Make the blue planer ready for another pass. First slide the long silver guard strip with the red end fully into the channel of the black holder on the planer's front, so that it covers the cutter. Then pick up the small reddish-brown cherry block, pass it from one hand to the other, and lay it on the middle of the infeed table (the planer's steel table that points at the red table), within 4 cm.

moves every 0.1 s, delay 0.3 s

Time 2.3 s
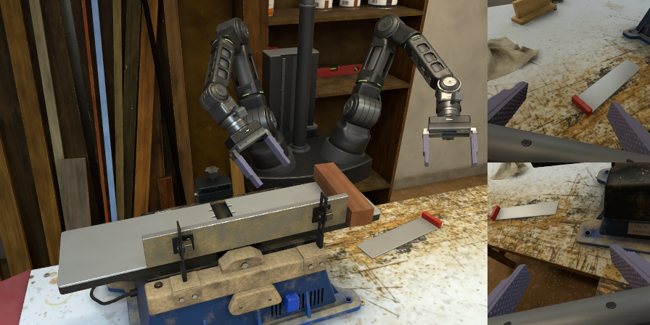C529 R521646495560567456432513428110e492574604 L646645505479554418408517535110e634578635

hold
L497501497501502500500
L492503491503505500500
L486505485504508500500
L480508480505512500497
L476510477507514501500
L473512476507515501495
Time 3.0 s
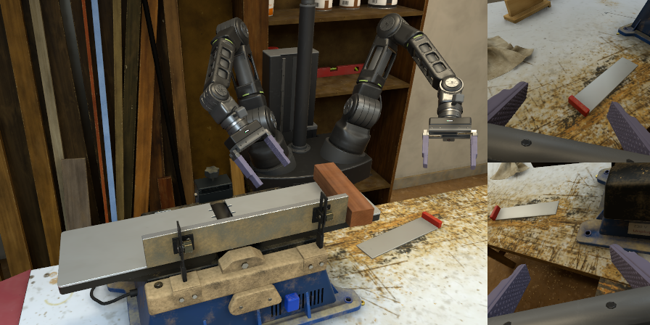C529 R521646495560567456432513428110e492574604 L643647501473557422411516542110e636576628

L472513476506515500500
L472515476506515500494
L472516476505516500500
L472517476505516500496
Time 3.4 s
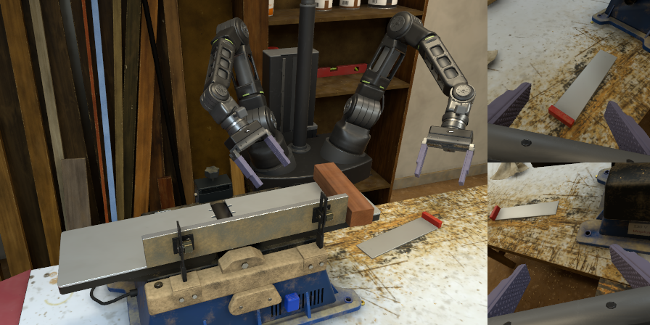C529 R521647495560567456432513428110e492574604 L631652491457564437423509563102e638571606

L473518478504515501500
L475517481503514501500
L480514485503511501500
L486510489502508501500
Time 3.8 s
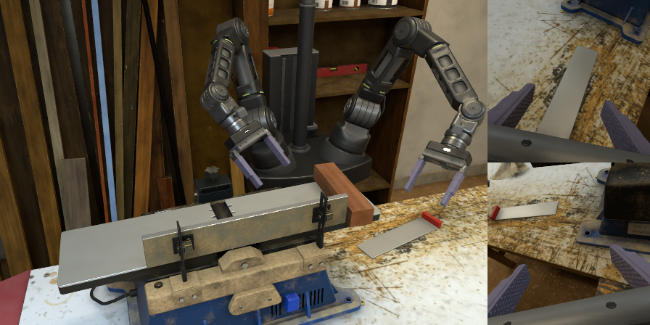C529 R521647495560567456432513428110e492574604 L619660480443569455440503580092e634572581

L492505494
L497501499500501500497
L500499501500501500497
hold
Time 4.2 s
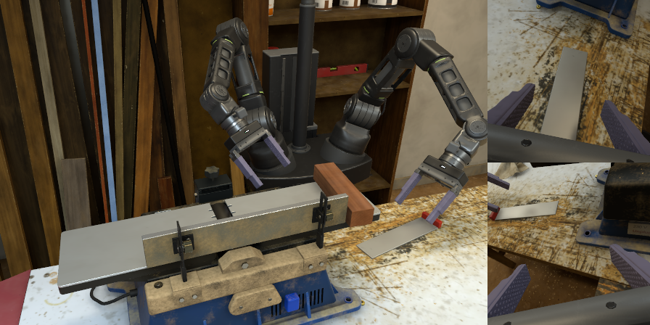C529 R521647495560567456432513428110e492574604 L612665475437570465451500587092e632576568

hold
hold
hold
hold
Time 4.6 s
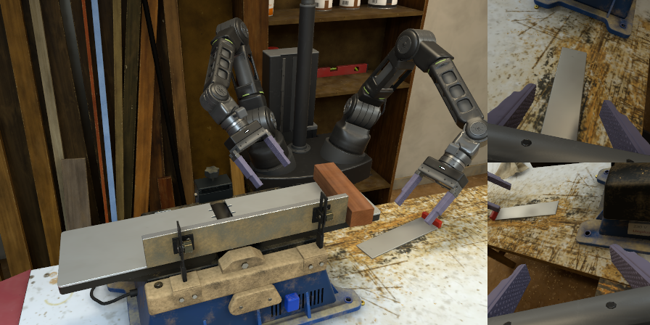C529 R521647495560567456432513428110e492574604 L612665475437570466452500588089e632576568

hold
L500499502
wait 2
L499501500500500500496
L496508498
L492517496499500500487
L489525495
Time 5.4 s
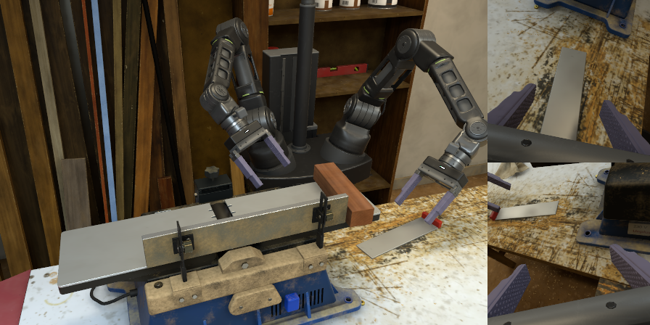C529 R521647495560567456432513428110e492574604 L612665475437570466452499588089e632576568

L488528494500499500487
L490524495
L493517497
L497508500
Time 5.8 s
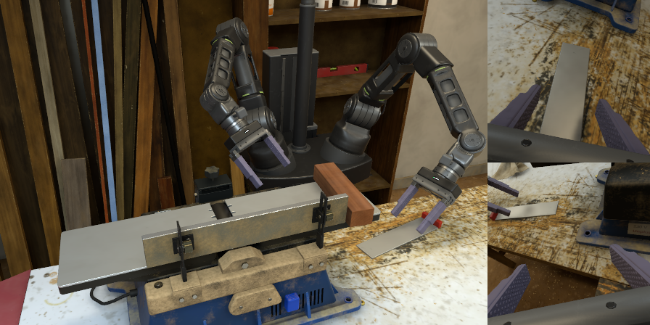C529 R521647495560567456432513428110e492574604 L607676473437569465452500588072e631579562

L499502501
hold
L500499501500500500473
hold
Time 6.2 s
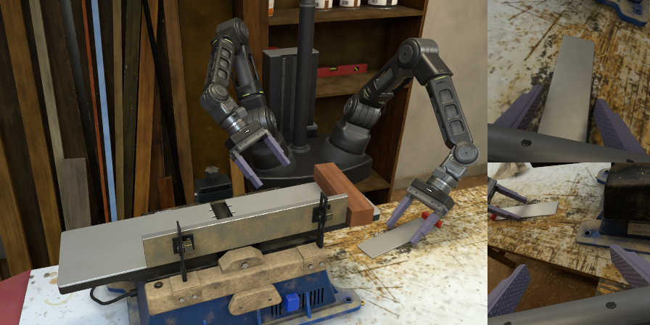C529 R521647495560567456432513428110e492574604 L605681472437569465451500587072e631581559

hold
hold
hold
hold
hold
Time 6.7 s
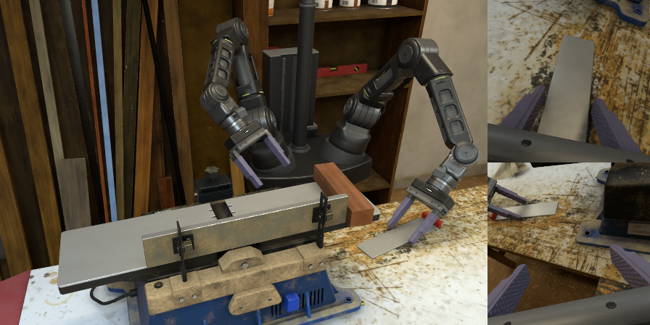C529 R521647495560567456432513428110e492574604 L605681472437569465451500587060e631581559

hold
L500492500500499500500
L500487498500496500500
L500489495500490500500
L501495493500486500500
L502498492499484500500
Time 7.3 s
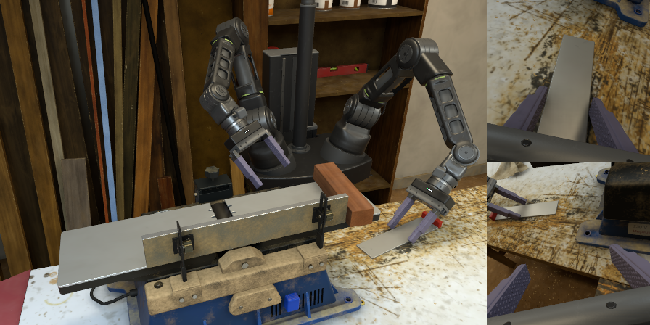C529 R521647495560567456432513428110e492574604 L605679471438569464450500587060e631579561

L502499492499483500500
L502498492500483500500
L502498492500483500500
L502499492500482499500e493494507
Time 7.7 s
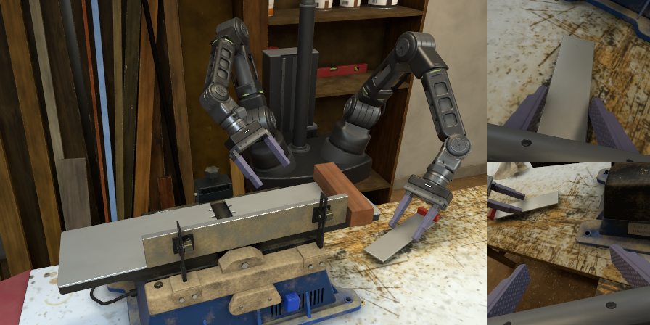C529 R521647495560567456432513428110e492574604 L606677468447569451432500573060e630576566

L502499492500482500500e492495505
L502499492500483500500e495497504
L502499492500484500500
L502498493500485500500
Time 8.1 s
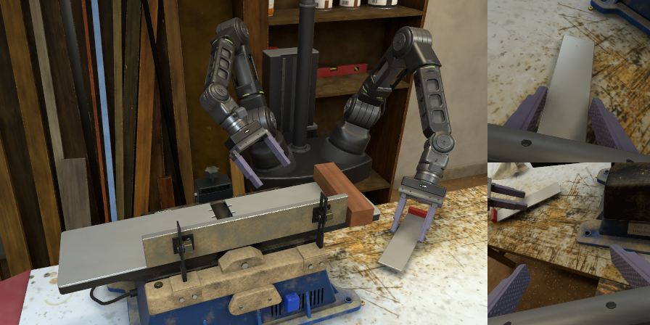C529 R521647495560567456432513428110e492574604 L606677463462569439415500552060e627574569

L502499495500486500500
L502501496500486500500
L501501494500484500500
L501497492499484500500
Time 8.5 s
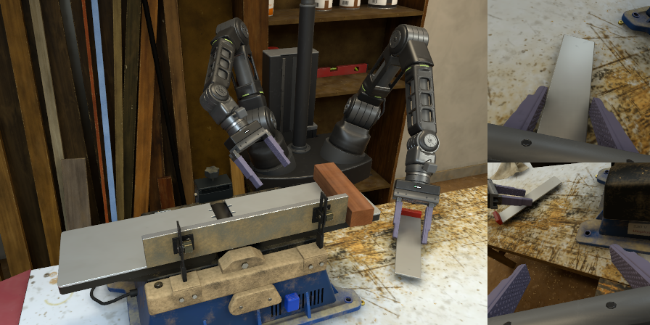C529 R521647495560567456432513428110e492574604 L608677460479570431404500530060e626573570

L503497493500485499500
L503500495499489499500
L502507497499494500500
L501509499499498500517
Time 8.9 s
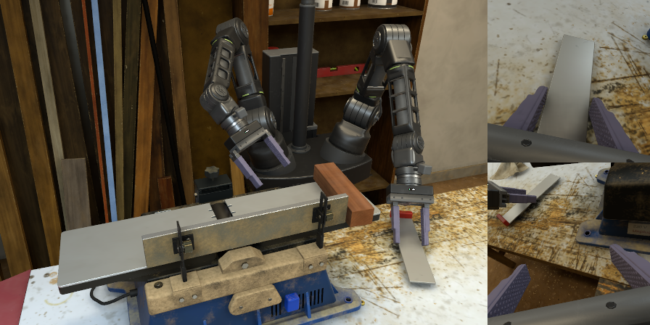C529 R521647495560567456432513428110e492574604 L608678457495570429400500507060e606572567

L501505500
L500500501500500500500
hold
hold
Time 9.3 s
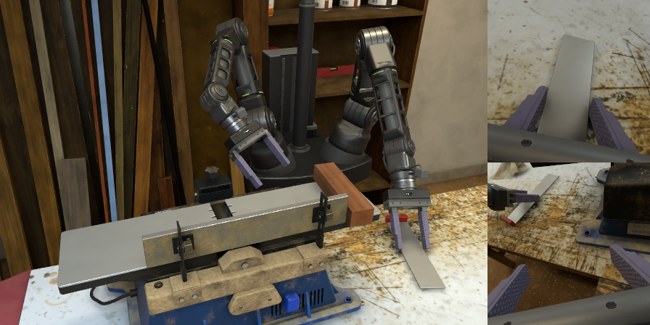C529 R521647495560567456432513428110e492574604 L609680456501569428400500499061e597574564

hold
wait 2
R506499500501499499500
R516498499503497498500
R528497496504495498500 L501498501499502500500
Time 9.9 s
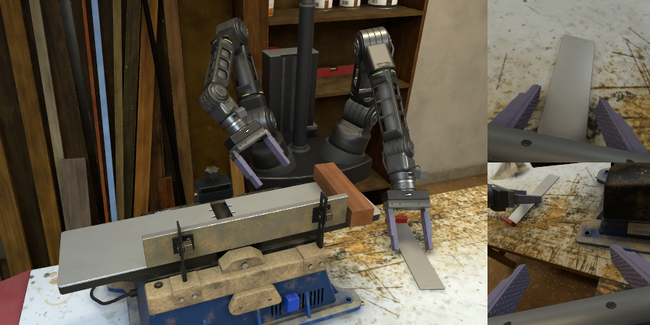C529 R521647495560567456432513428110e492574604 L608680456501569428400500499077e598574564

R539497491505494497500 L500493502498505500500
R546498487505494495500 L501488503496508499504
R549501485504496495500 L502484504495511499500
R550504485503498496500 L505482505494514499507
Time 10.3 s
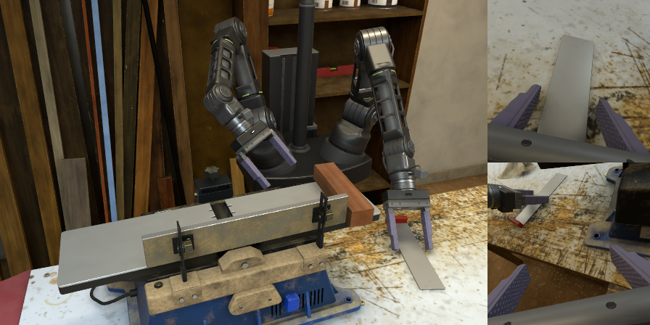C529 R530646493564567463437519425110e489572596 L608680456500569427400500501077e600573565

R550506486502500497500 L511482507494515497500
R549509487500502497500 L516483509494516496504
R549510488499504497500 L520484510494516496500
R549511490499506498496 L523486511495516496500
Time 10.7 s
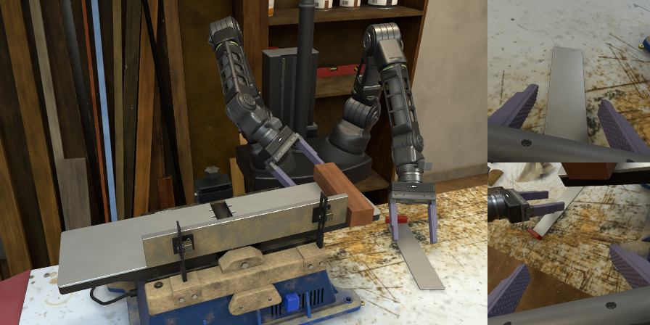C529 R551647486570566472443528423110e487569579 L610673457487563423402503519084e612571571

R548512491498509499500 L525487512496516495500
R543512493497510500493 L524487513498515495500
R532510496497510501500 L519488512499512496500
R524508498497509501500 L516490510500509497503
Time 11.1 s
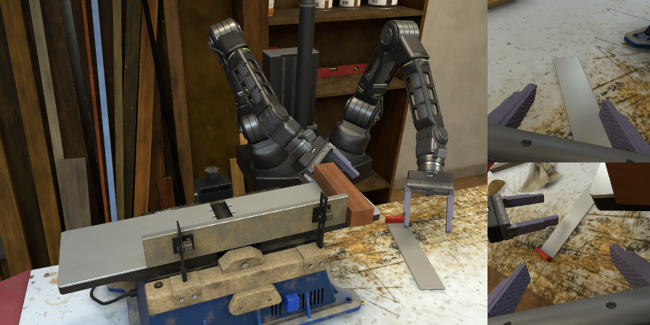C529 R573653480570563467439530427109e489569565 L620666461473558423410513541088e624570576

R523505498497509500500 L515490509500508497500
R525505498497511501500e518500483 L518486512500510496500
R528507500497514504500 L525479517501513495500
R529509504496517506495 L528476520501515494500
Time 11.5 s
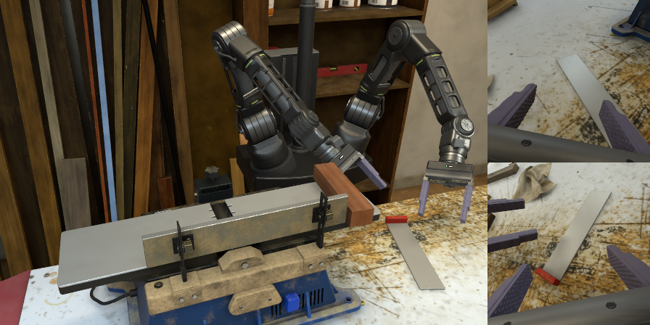C529 R588658478564563455429526435103e493569556 L629661466463559428419518556088e627571578

R523509508496518506500 L527476521501515494500
R518505511495517505493 L521478518502512495500
R514503514495517506500 L514483513501508496500
R510502515495517506494 L508490508501505498500
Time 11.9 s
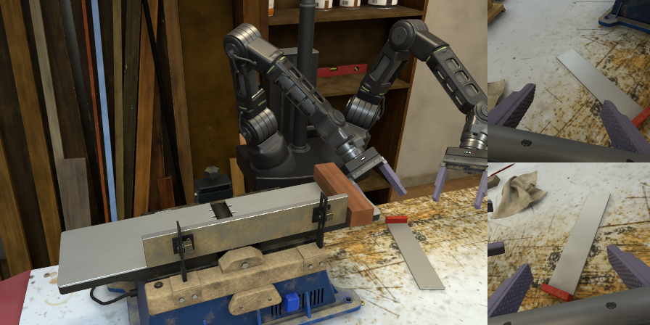C529 R600661478548564440415519452103e506569547 L640653473455563437434524571091e631571580

R507501517495517505500 L503495504
R505501518495516505500
R503500518495515505500
R501500516495513504497e533507506
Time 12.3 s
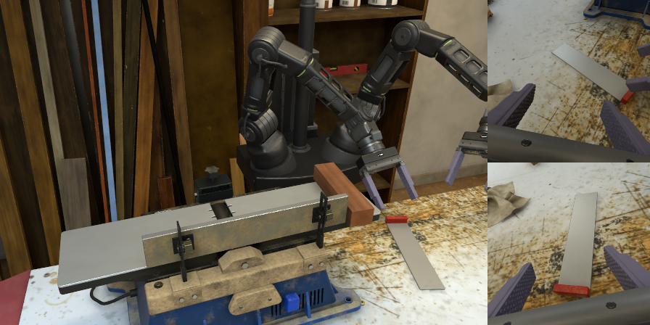C529 R606663484525563426404508475095e523572543 L646647478451566443443525578091e631571580

R501499512496509502500e525505509
R500499507498506501500e515503507
hold
hold
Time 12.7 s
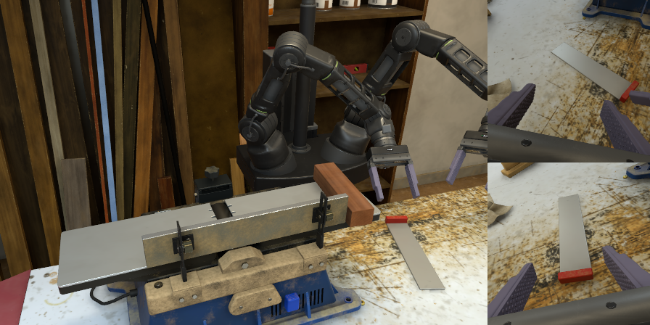C529 R608664492504558419400501495092e538575545 L646647478451566443443525578091e631571580

hold
R499499501
hold
L498499501
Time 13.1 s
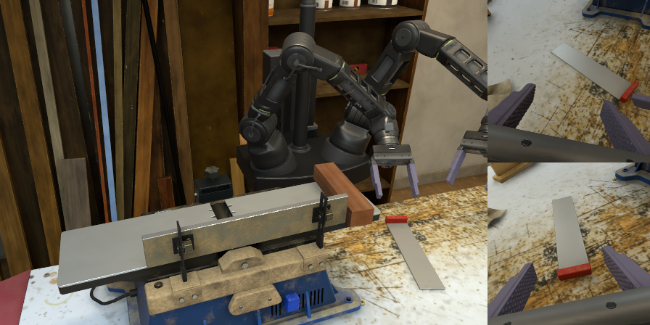C529 R608664493501557418400500499092e539575546 L646647478451566443443525578091e631571580

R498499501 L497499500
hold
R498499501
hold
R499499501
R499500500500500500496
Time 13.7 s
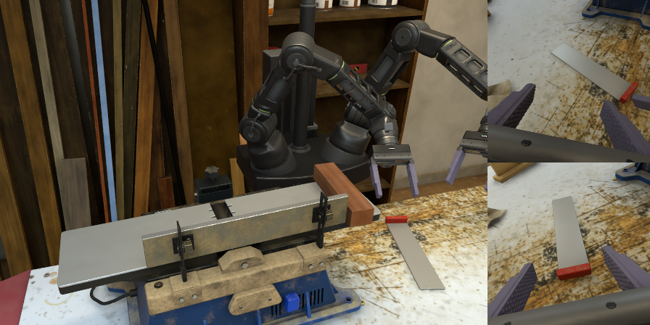C529 R608663493501557418400500499092e539575546 L646647478451566443443525578091e631571580

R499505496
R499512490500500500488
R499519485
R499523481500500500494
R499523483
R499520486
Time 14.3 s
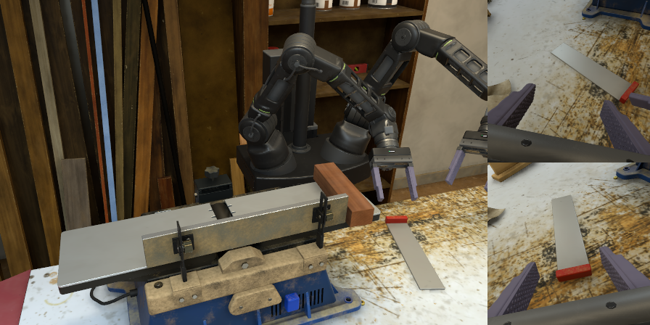C529 R608667490501558418400500499080e541577544 L646647478451566443443525578091e631571580

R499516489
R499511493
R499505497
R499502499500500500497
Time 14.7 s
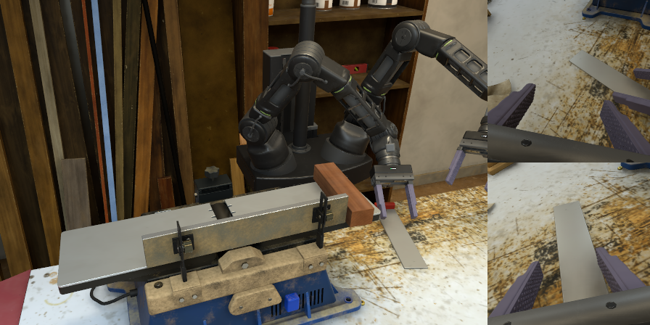C529 R608677482500558418400499499074e546581539 L646647478451566443443525578091e631571580

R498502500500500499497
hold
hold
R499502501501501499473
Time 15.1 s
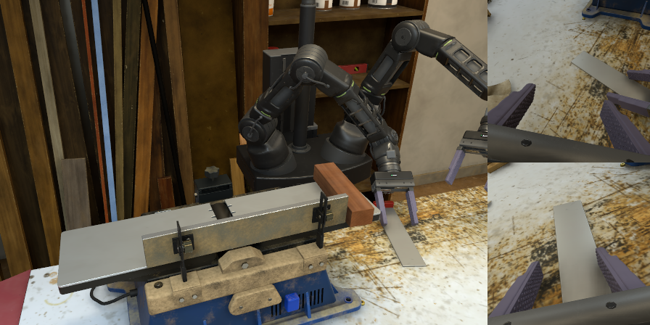C529 R608679480500557418400499499074e547582539 L646646478451566443443525578091e631571580

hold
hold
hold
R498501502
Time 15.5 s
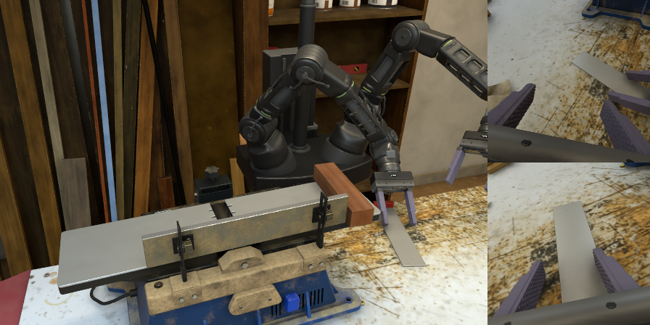C529 R608679480500557418400500500058e547582539 L646647478451566443443525578091e631571579

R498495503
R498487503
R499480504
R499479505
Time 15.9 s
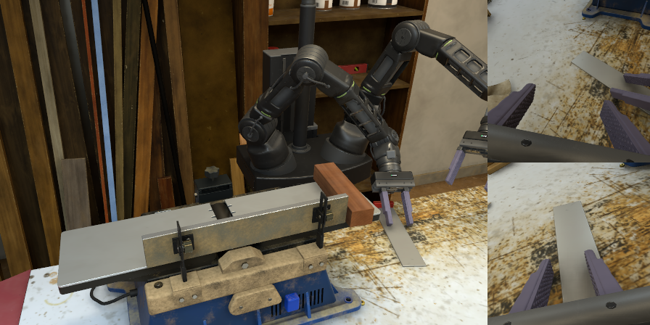C529 R608679481500557418400500500045e546582539 L646647478451566443443525578091e631571580

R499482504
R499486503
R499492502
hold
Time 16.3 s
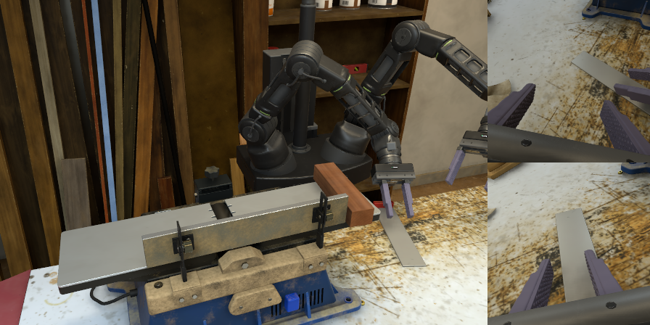C529 R608671482500557418400500500045e542578541 L646646478451566443443525578091e631571580

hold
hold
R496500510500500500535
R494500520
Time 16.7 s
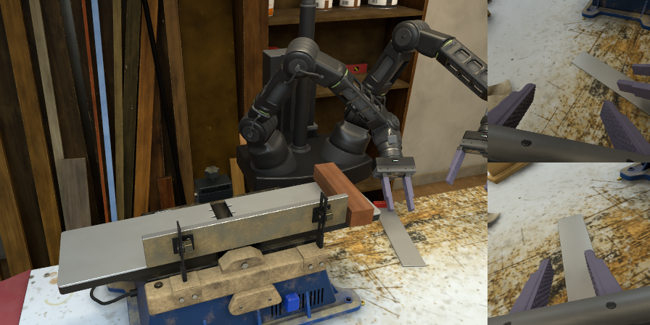C529 R608668482500557418400500500045e541578542 L646647478451566443443525578091e631571580

R493500528
R492502531
R493506529e504496513
R493510523500500500514e508497515
